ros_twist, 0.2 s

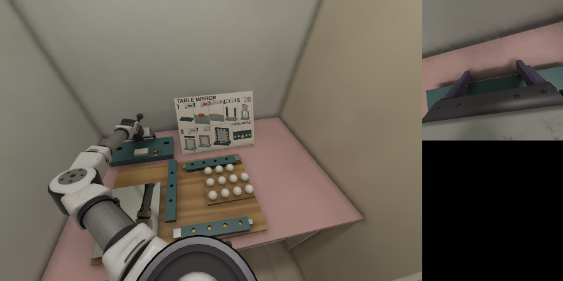R 968 228 40, 56 0 -83, -2 -100 -2, 100. Base. Head -12 44. Camera 251 -17 662, 70 -14 -70, -20 -98 0

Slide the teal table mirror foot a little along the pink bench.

twist: {linear: {x: 0.018, y: -0.001, z: 0.128}, angular: {x: 0.00, y: 0.00, z: 0.00}}
gripper: {position: 0.100}
cmd_vel: {linear: {x: -0.002, y: 0.000}, angular: {z: 0.01}}
head: {pan: 0.00, tilt: 0.00}
